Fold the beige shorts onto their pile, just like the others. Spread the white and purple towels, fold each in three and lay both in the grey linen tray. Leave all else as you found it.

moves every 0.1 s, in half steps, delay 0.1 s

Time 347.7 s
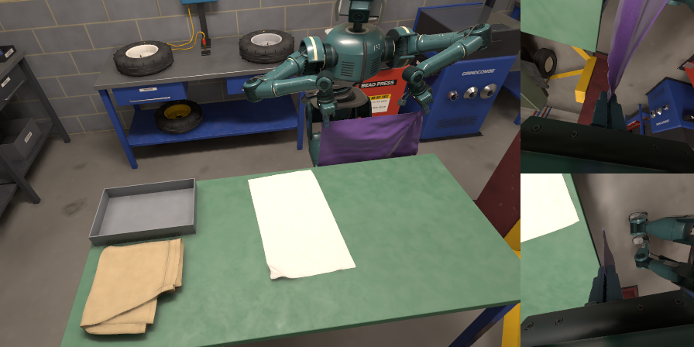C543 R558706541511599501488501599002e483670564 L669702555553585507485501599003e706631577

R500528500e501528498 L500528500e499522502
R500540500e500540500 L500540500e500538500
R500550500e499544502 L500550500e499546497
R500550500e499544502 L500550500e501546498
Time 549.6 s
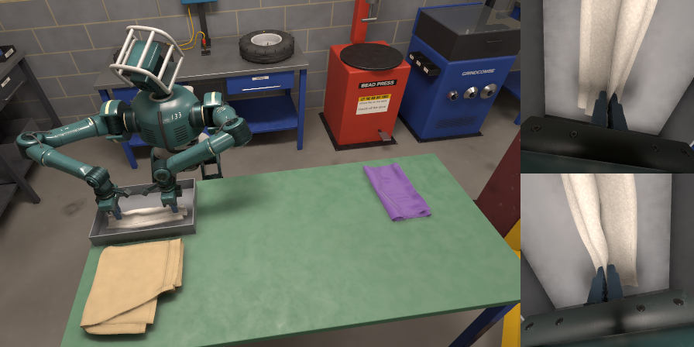C543 R344745459500600500512500401004e277675490 L400745465500600500487500599005e468666484

R499492497 L499492497
R500492496 L498492495
R499494493 L499494493
R500496491 L500496491
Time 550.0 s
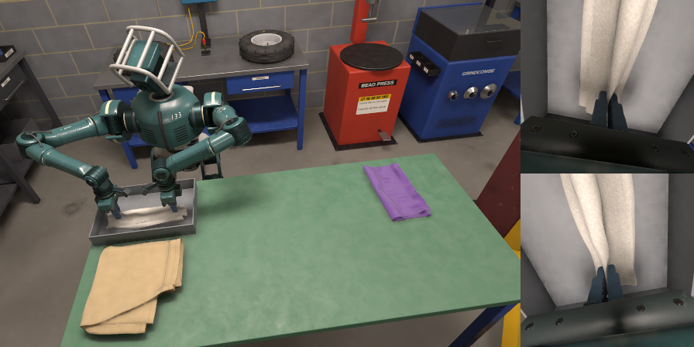C543 R344744459500600500512500401004e277675490 L400743464500600500487500599005e468665484

R502498488 L501498489
R502500485 L503498486
R502500485 L502500485
R502500485 L502500485
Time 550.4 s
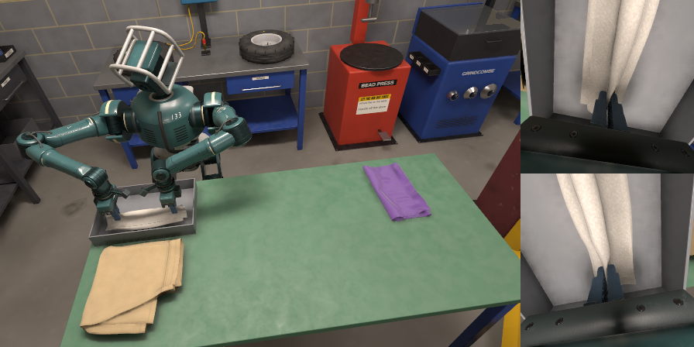C543 R344743457500600500512500401004e278675489 L400743462500600500487500599005e468665484

R502500485 L502500485
R502500485 L503502486
R502502488 L502502488
R502504488 L502504488
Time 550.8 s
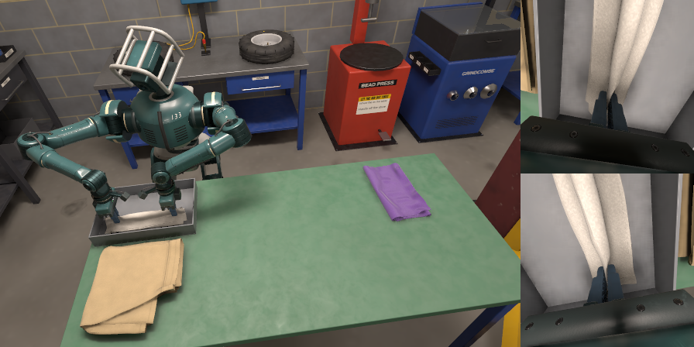C543 R344743453500600500512500401004e279675488 L400743459500600500487500599005e468666484

R501506489 L501506489
R500506491 L501506489
R500506491 L500504491
R500504491 L501504494
